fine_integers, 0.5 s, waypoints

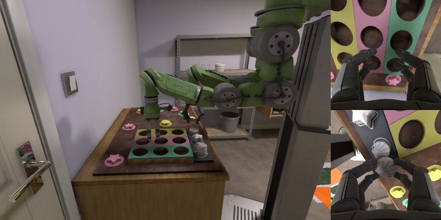R 384 52 100, 0 0 -100, 100 4 0, 36, tips 18 -26 146, 18 25 146, -18 26 146, -18 -24 146. L 504 299 106, 0 -1 -100, -50 87 -1, 41, tips 19 29 146, 18 -29 147, -18 -30 147, -18 29 147. Base. Camera 171 895 456, 39 -86 -33, -91 -40 -3
38375,5223,10022,21728,22671,-29,3561,1847,-2626,14641,1842,2535,14617,-1842,2582,14591,-1842,-2377,14591,50428,29921,10579,8092,-30338,95,4122,1862,2870,14649,1842,-2853,14670,-1842,-2963,14698,-1842,2893,14668,0,0,0

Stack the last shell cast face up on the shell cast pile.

36698,8791,10077,24607,19633,60,2089,1822,-1755,14443,1842,1438,14354,-1842,1463,14333,-1842,-1406,14366,49625,30970,10489,8094,-30345,11,4104,1864,2877,14647,1842,-2884,14677,-1842,-2937,14695,-1842,2852,14658,11,-30,-9
